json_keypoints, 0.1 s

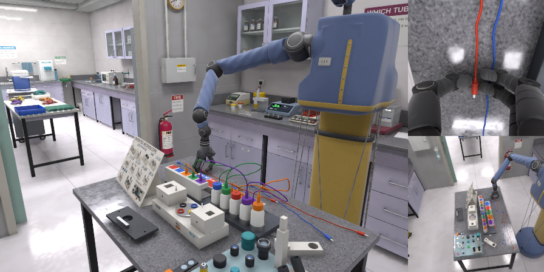R 475 -599 2, 1 -1 -100, 99 -13 1, 15, tips 0 -19 159, 15 18 160, -15 18 160. Base. Camera 1669 499 690, -71 -65 -27, -68 74 -1
{"arm": {"points": [474.4, -598.1, 122.2, 458.1, -596.4, 2.0, 492.4, -601.0, 2.3], "thumb": [0.0, -19.0, 158.5], "index": [15.2, 18.2, 160.1], "middle": [-15.2, 18.2, 160.1]}, "base": [0.0, 0.0, 0.000]}

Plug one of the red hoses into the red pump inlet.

{"arm": {"points": [473.7, -598.2, 119.0, 460.4, -596.9, -1.0, 487.3, -600.5, -1.0], "thumb": [0.0, -15.1, 158.5], "index": [15.2, 13.2, 160.1], "middle": [-15.2, 13.2, 160.1]}, "base": [0.1, 0.0, 0.000]}
